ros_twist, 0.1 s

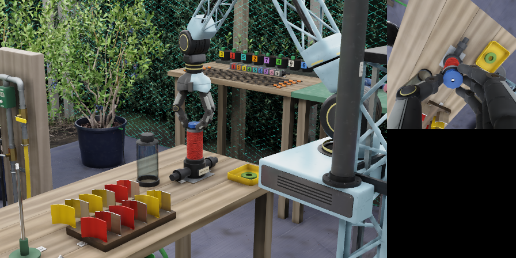R 666 20 203, 0 0 -100, -80 -60 0, 40, tips 0 -29 176, 30 22 177, 0 34 179, -30 22 176. Camera -770 1302 745, 72 -64 -28, -66 -75 0

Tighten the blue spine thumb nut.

twist: {linear: {x: 0.002, y: -0.005, z: 0.000}, angular: {x: 0.00, y: 0.01, z: -1.78}}
gripper: {position: 0.025}
thumb: {thumb_x: 0.000, thumb_y: 0.000, thumb_z: 0.000}
index: {index_x: 0.000, index_y: 0.000, index_z: 0.000}
middle: {middle_x: 0.000, middle_y: 0.000, middle_z: 0.000}
ring: {ring_x: 0.000, ring_y: 0.000, ring_z: 0.000}
